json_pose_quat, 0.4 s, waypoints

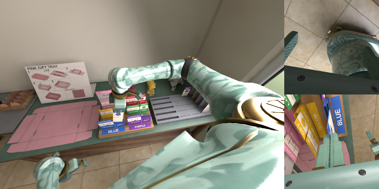R 408 -82 1010, 8 20 -98, -93 37 0, 0. L 346 264 736, 0 0 -100, 0 -100 0, 110. Base. Head -32 48. Camera 113 -42 1434, 57 -35 -74, -53 -85 0
{"right": {"position": [0.408, -0.082, 1.010], "rotation": [0.088, -0.557, 0.823, 0.062], "gripper": 0.000}, "left": {"position": [0.346, 0.264, 0.736], "rotation": [0.000, -1.000, 0.000, 0.000], "gripper": 0.110}, "base": [0.000, 0.000, 0.000], "head": [-0.559, 0.837]}

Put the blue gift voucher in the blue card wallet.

{"right": {"position": [0.413, -0.085, 0.988], "rotation": [0.089, -0.557, 0.823, 0.062]}, "left": {"position": [0.345, 0.263, 0.736]}}
